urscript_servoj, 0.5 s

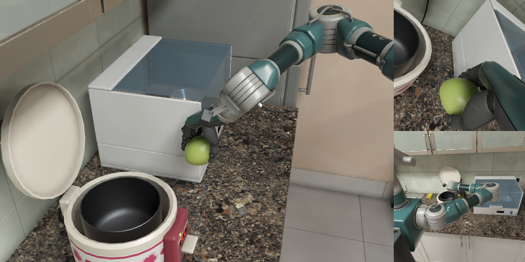R joints 92 53 -101 118 -130 84 -83, 536 -186 1116, 0 0 -100, 89 -45 0, 63, tips 15 15 125, 21 97 127, 4 91 125, -13 92 122, -27 93 108. Torso joints 857. Camera 337 584 1687, 22 -81 -54, -97 -26 0
servoj([1.6142, 0.9303, -1.7661, 2.0557, -2.2750, 1.4603, -1.4570])
rq_move(86)
set_thumb([0.015, 0.015, 0.125])
set_index([0.021, 0.097, 0.127])
set_middle([0.004, 0.091, 0.125])
set_ring([-0.013, 0.092, 0.122])
set_little([-0.027, 0.093, 0.108])
set_torso([0.857])

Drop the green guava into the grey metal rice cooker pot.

servoj([1.6594, 0.5697, -1.7641, 1.7325, -2.1758, 1.4637, -1.4512])
rq_move(126)
set_thumb([0.016, 0.034, 0.121])
set_index([0.021, 0.092, 0.128])
set_middle([0.004, 0.083, 0.124])
set_ring([-0.013, 0.091, 0.122])
set_little([-0.027, 0.094, 0.108])
set_torso([0.856])
